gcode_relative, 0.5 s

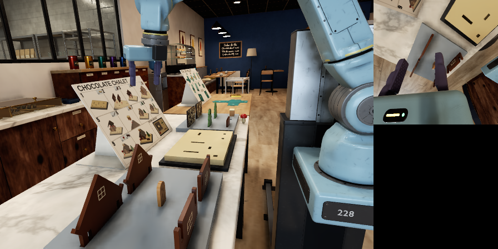R 105 -508 1091, -11 -16 -98, -69 72 -4, 53. Base. Camera 672 -252 1132, -92 -28 -27, -28 96 -5

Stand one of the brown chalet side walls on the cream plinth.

G91 G1 X16.8 Y-11.2 Z-55.4 A-7.1 B17.1 C32.9 S29.6
